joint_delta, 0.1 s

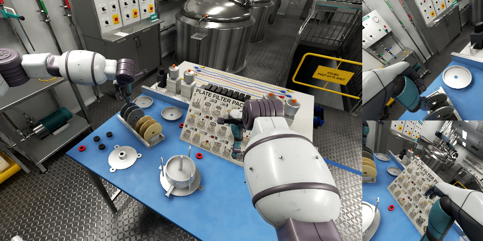R joints 137 72 -103 99 92 -58 7, 757 -431 251, 1 -1 -100, 94 35 0, 119, tips 21 -28 143, 30 144 145, 6 145 146. L joints 124 31 -100 88 67 -106 125, 829 192 159, 0 0 -100, -31 -95 0, 17, tips 21 -39 154, 30 -77 154, 6 -77 154. Torso joints 437. Base. Camera 243 -471 773, 65 34 -68, 48 -88 2

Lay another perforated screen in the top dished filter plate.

Rt499500500i500501500m500500500 L498498476500504523512501t500501500i500500500m500500500 B500500500
